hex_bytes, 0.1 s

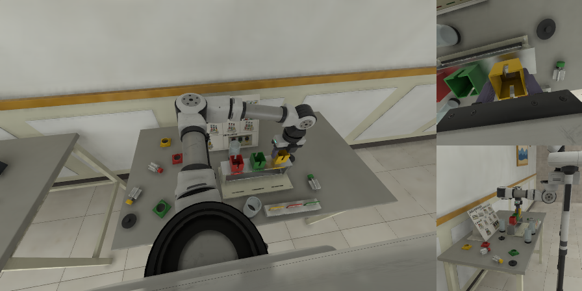R 279 545 371, 0 100 1, 99 0 15, 52. Base. Head -8 52. Camera 708, 0 79 61, 100 0 0

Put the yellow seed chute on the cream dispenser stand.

8007FF8188008008009A6800800800800800
